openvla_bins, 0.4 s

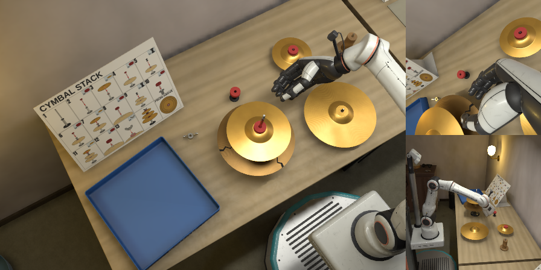R 255 -139 1297, -73 66 18, -17 -43 89, 46, tips 21 32 177, 30 98 178, 6 100 178, -18 99 173, -39 102 155. Camera 1335, 0 -35 -94

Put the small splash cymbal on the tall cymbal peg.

142 142 112 87 147 162 73 128 127 129 128 128 129 128 128 129 128 128 128 128 128 128
